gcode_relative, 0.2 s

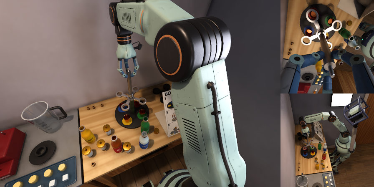R 500 53 354, -19 2 -98, -97 13 19, 16, tips 0 -15 146, 15 9 146, -13 8 146. Base. Camera 46 179 712, 63 -26 -73, -39 -92 0

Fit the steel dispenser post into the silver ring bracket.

G91 G1 X-0.2 Y0.1 Z-2.4 A0.0 B0.0 C0.0 S0.9
